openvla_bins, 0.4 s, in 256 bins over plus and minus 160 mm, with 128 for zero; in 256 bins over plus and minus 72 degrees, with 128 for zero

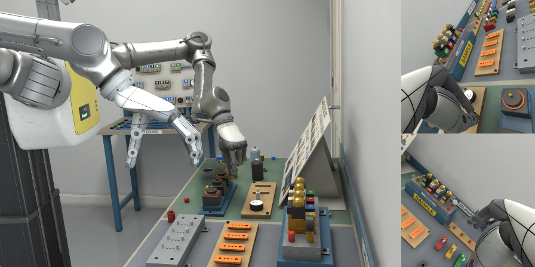R -72 48 794, 8 97 24, 99 -6 -9, 104, tips 9 -10 133, 25 112 135, 7 113 135, -11 113 131. L 98 116 1292, 9 97 24, -42 -18 89, 0, tips 17 -42 134, 17 -60 135, 7 -48 68, -11 -46 60. Base. Camera 535, -8 -97 -24

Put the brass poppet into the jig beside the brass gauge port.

128 128 128 128 128 128 255 128 128 128 128 128 128 128 128 128 128 128 128 96 126 156 129 141 131 0 128 128 128 128 128 128 128 128 128 128 128 128 128 128 128
